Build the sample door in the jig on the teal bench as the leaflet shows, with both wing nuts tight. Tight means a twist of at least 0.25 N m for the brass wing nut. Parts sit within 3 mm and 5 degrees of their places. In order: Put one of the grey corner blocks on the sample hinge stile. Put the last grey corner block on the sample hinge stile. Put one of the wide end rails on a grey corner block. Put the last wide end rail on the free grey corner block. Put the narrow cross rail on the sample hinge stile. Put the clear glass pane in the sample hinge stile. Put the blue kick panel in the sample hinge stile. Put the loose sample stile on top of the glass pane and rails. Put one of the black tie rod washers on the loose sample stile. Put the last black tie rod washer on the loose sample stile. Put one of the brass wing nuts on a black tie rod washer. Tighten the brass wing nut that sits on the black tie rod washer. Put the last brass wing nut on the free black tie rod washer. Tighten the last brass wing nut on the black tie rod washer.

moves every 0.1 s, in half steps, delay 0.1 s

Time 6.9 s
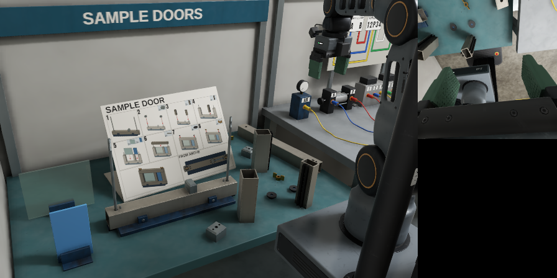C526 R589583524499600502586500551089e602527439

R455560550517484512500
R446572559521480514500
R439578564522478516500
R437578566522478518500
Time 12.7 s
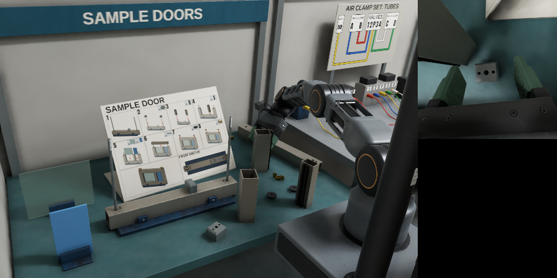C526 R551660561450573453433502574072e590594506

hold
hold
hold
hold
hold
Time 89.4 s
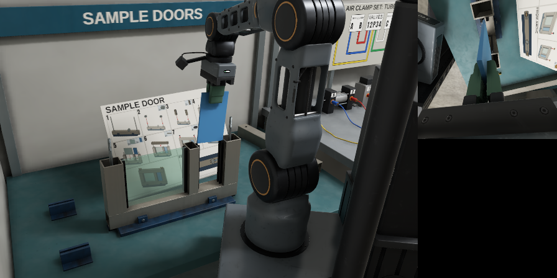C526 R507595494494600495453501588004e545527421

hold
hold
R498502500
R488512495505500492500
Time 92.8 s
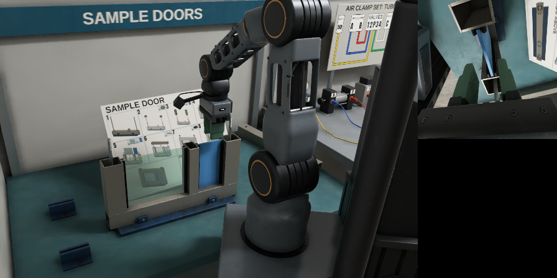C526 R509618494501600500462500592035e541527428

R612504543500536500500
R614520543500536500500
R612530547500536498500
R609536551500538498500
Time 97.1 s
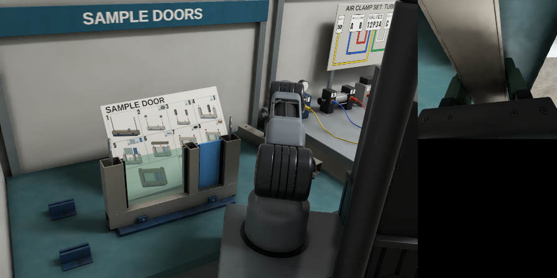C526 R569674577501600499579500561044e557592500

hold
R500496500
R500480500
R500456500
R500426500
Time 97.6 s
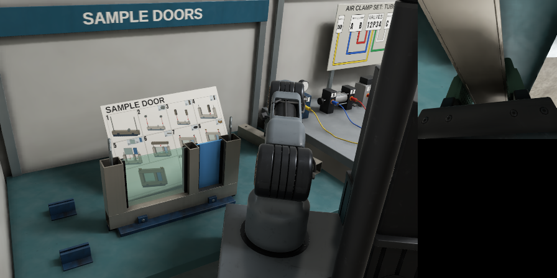C526 R569673577501600499579500561044e556591500

R500404500
R498386500
R498374498
R493370493
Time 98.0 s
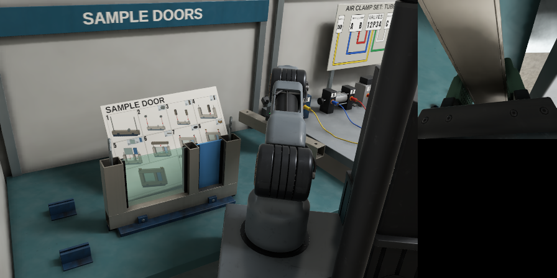C526 R569654577501600499579500561044e556580497

R487372487
R475376473
R464382460
R451394447
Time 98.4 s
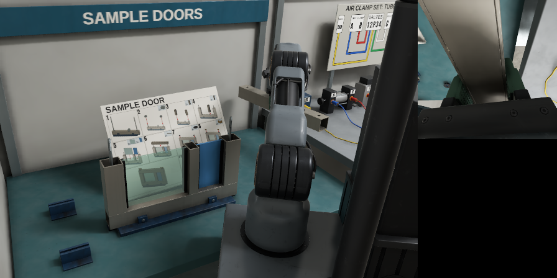C526 R565624573501600499579500561044e553562488

R440408436
R429424423
R424442414500498502500
R419458410500494502500
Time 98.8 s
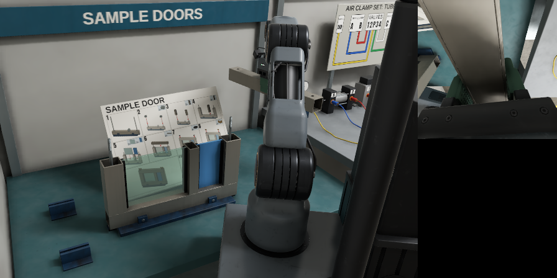C526 R554607561501600500579499561044e548547476

R415468407498486500500
R413476407498470500500
R413480407498454500500
R415482407498446500500
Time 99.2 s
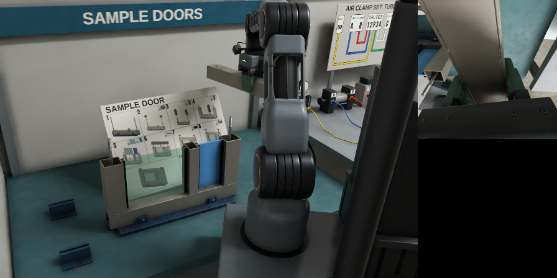C526 R536600541501600500571500571044e541534457

R413482407498446500500
R413482405500446502500
R413482405500446502500
R413484407498444500500
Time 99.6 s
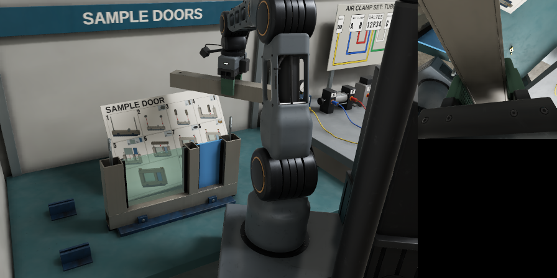C526 R517596520501600500537500593044e539529440

R413486407498444500500
R415488407500446502500
R415492407500448502500
R418500413498450500500
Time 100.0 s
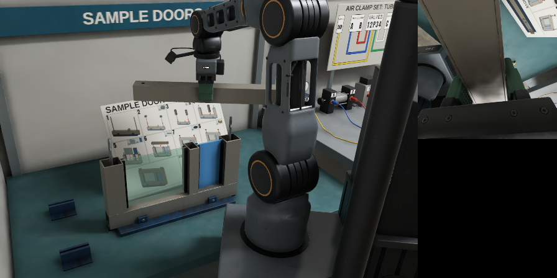C526 R499594500501600500496500600044e541527428

R427512422498454500500
R446524440498462502500
R460534458500468502500
R478536478500480500500
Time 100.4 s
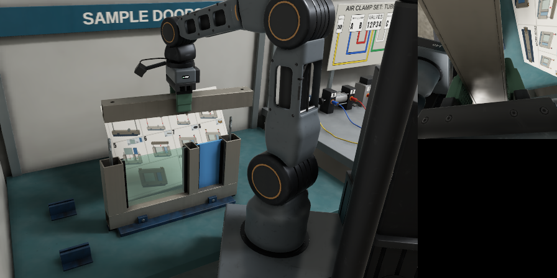C526 R484596483502600500462500593044e542527425

R491530491500490500500
R498516498
R500502500
hold
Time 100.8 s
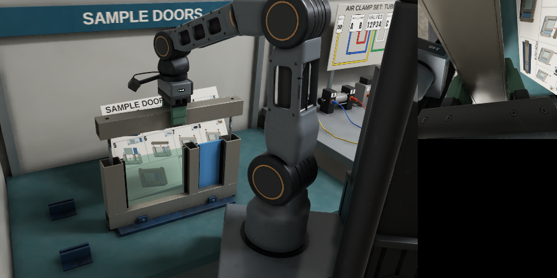C526 R481603480501600500453500588044e541527426

hold
R500498500
R500502500
R500506500
R500508500
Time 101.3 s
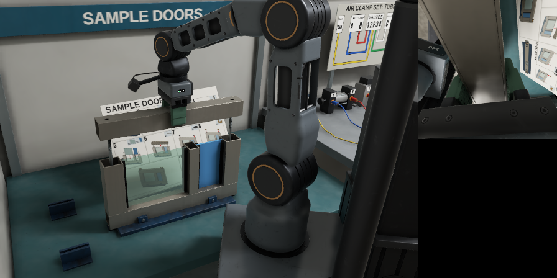C526 R481603480501600500453500588044e541527426

R500508500
R500508500
R500506500
hold
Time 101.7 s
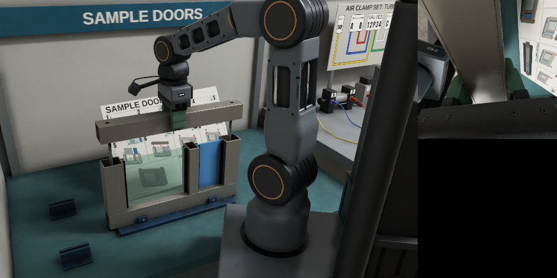C526 R481606480501600500453500588044e540527427

hold
R502500500
R500516500
R500534500
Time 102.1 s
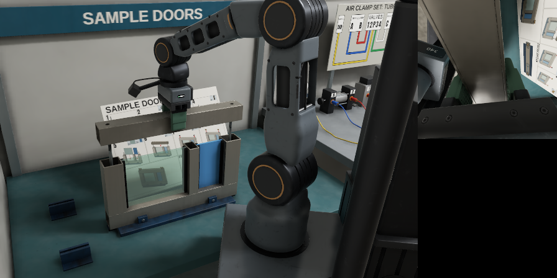C526 R481607480501600500453500588044e540527427

R500538500
R500532500
R500526500
R500520500
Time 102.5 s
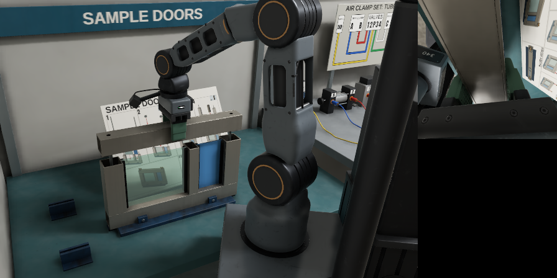C526 R481615480501600500453500588044e537527429

R502516500
R502514500
R500514500
R500514498
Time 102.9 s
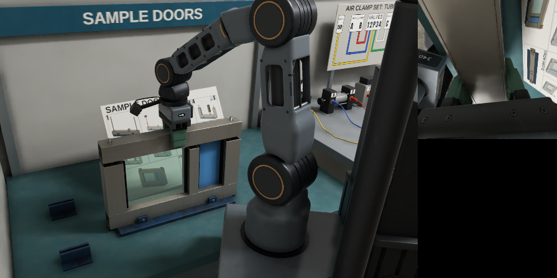C526 R481620480501600500453500588044e536528431

R500508498
hold
hold
R500496500
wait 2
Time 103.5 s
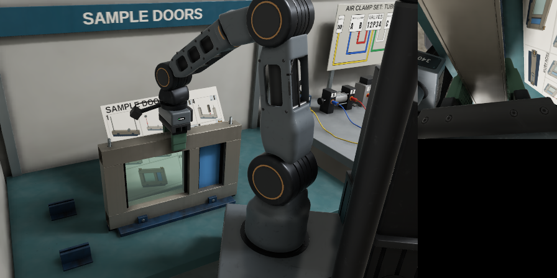C526 R481622480501600500453500588044e535528431

hold
R500500500500500500514
hold
hold
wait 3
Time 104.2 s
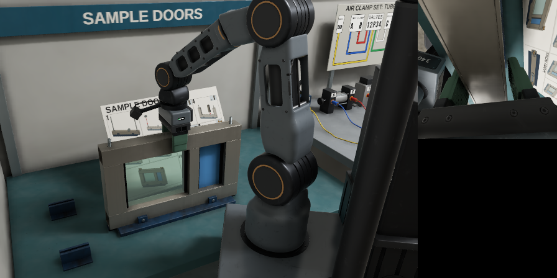C526 R481622480501600500453500588058e535528431

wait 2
R500482500
R500460500
R504436502
R514420505
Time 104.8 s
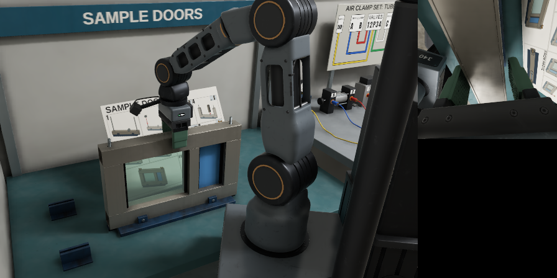C526 R481616480501600500453500588058e538527429

R541416514500502500500
R572422523500504500500
R597448532500504500500
R611478535498504500500
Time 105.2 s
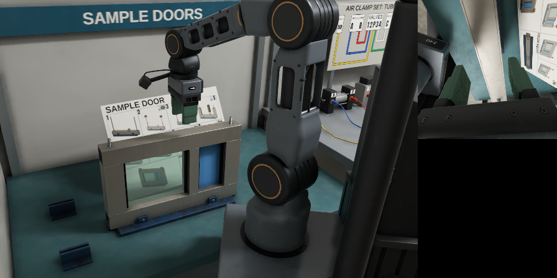C526 R489600483501600500454500589058e544527422

R617502536498504498500
R619516538500504498500
R617524538500506498500
R619530538
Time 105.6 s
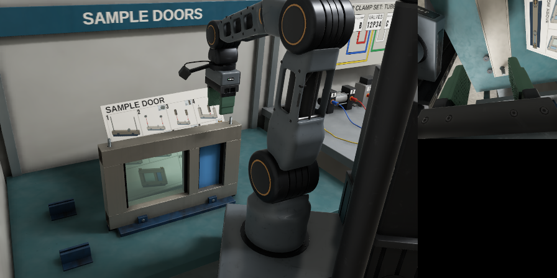C526 R514598491500600499457501590058e547527416

R619534538500504498500
R615536538502504498500
R611542537502504498500
R611552535500504498500
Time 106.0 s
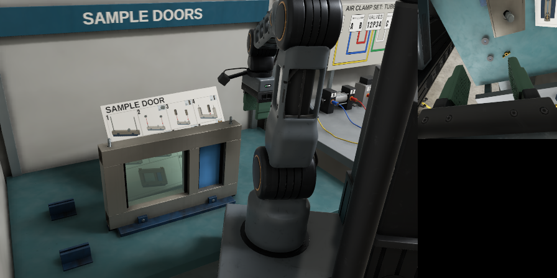C526 R539605499500600499460500592058e544527419

R603568532500504498500
R594580529500504498500
R582592526500504498500
R568604523500504498500
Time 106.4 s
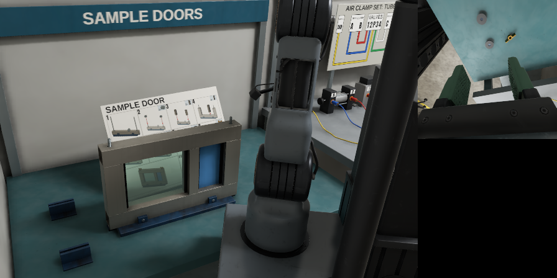C526 R561619506499600499463501593058e546528434

R553614515500504498500
R537618512502504498500
R523616506502504498500
R512606503
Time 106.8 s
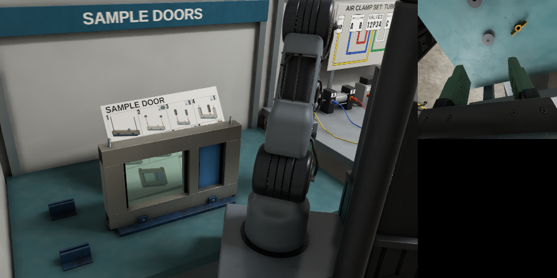C526 R573645510499600499466501594058e555535457

R504588500500502498500
R500570498
R500552498502502500500
R500536498
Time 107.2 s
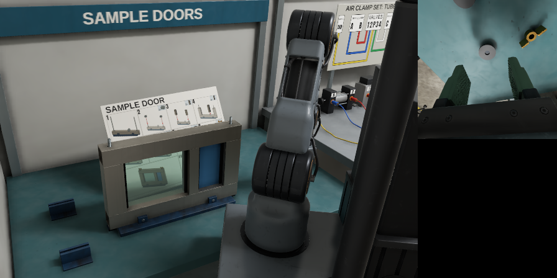C526 R574661510500600499467501594058e559541466

R500518500
R500506500
hold
hold
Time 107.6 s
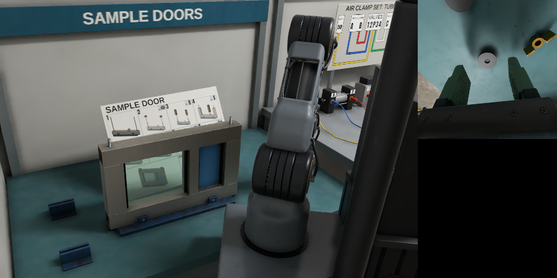C526 R574666510500600500467500594058e560543469

R500512500498500500496
R500522500
R500528500
R500526500
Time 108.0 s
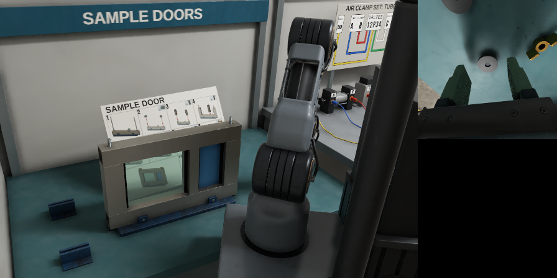C526 R574670510500600499467501594054e561546472

R500522500
R500514500
R500506500
R500502500
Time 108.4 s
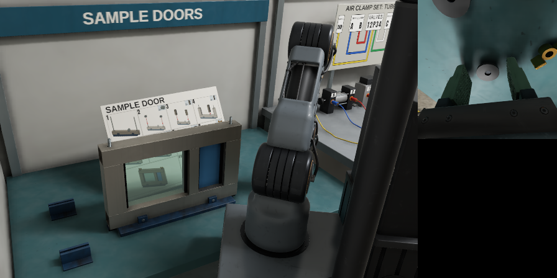C526 R574674510500600499467501594054e562548474

hold
hold
R500500500500500500462
hold
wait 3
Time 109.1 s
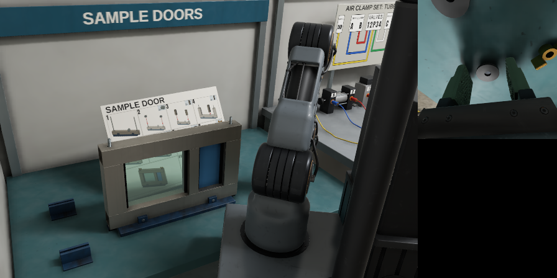C526 R574674510500600499467501594047e562548474

hold
hold
hold
R500496500
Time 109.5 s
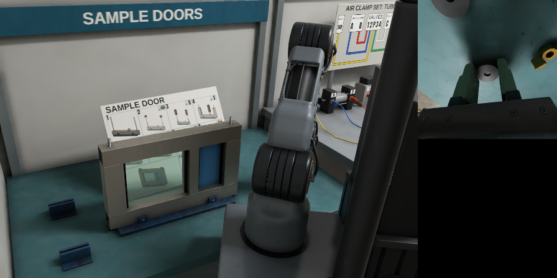C526 R574674510500600499467501594030e562548474

R498482500
R496462500500502500500
R488440497500504500500
R476424496500504500500
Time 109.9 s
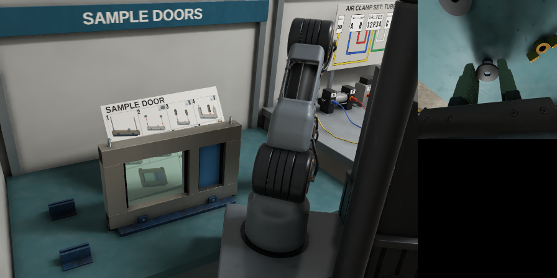C526 R574668510500600499468501595030e561545471

R460412494500504500500
R447402491500506500500
R437400490500508500500
R431402487498508502500
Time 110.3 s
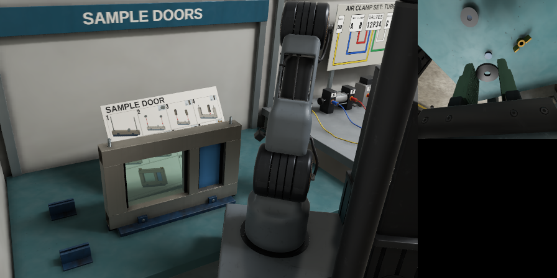C526 R565648508501600500472500596030e552535457

R429406487498506502500
R425408487500506502500
R423408486500506502500
R421410488498506502500
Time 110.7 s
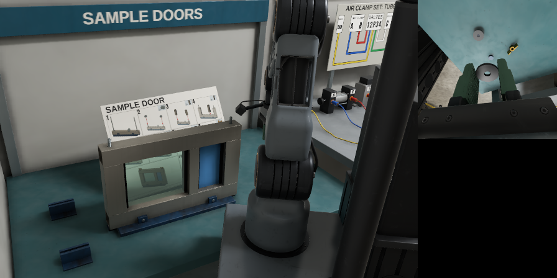C526 R547625505501600500478500598030e544528434

R421412488498508502500
R421416488500508502500
R423424486500506502500
R427438489498504500500
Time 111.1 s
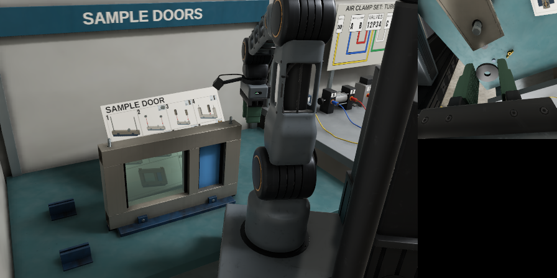C526 R532608503501600500483500599030e543527426

R437466492498504500500
R448494493500504502500
R470514495
R490522499
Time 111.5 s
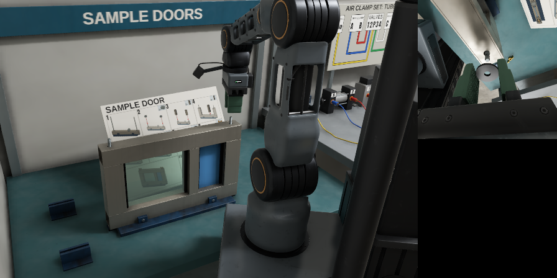C526 R520603501501600500486500599030e543527423

R498516500
R500506500
hold
hold
hold
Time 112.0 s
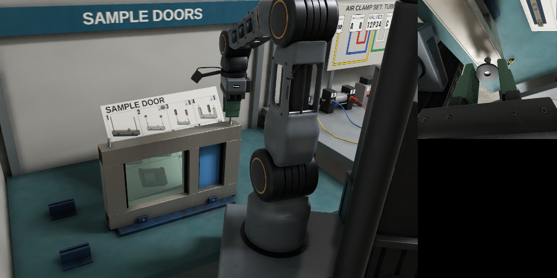C526 R519605501500600500486500599030e543527424

R500504500
R500508500
R500510500
R500510500
R500510500
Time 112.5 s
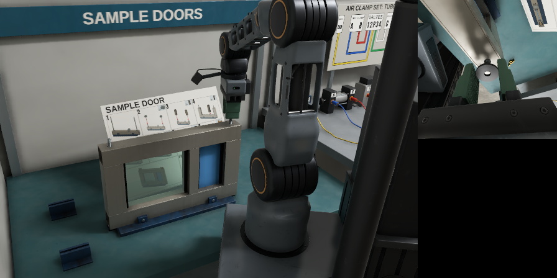C526 R519607501500600499486501599030e543527425

R500510502
R500512500
R500512500
R500512500
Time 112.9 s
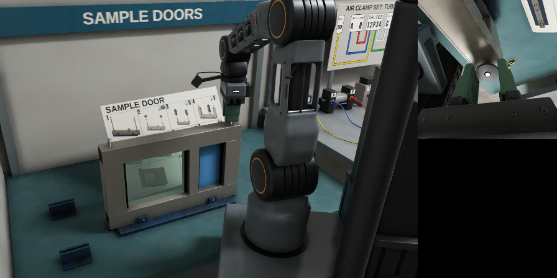C526 R519609501500600500486501599030e543527426

R500510500
R500510500
R500510500
R500508500
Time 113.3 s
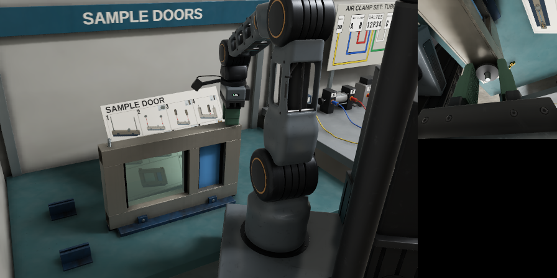C526 R519612501500600499486501599030e542527427

hold
hold
R500500500500502500516
hold
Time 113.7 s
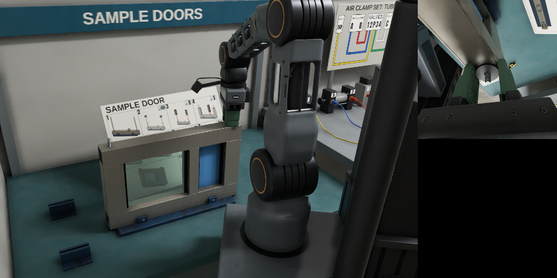C526 R519613501500600500486500599030e542527427

hold
hold
hold
hold
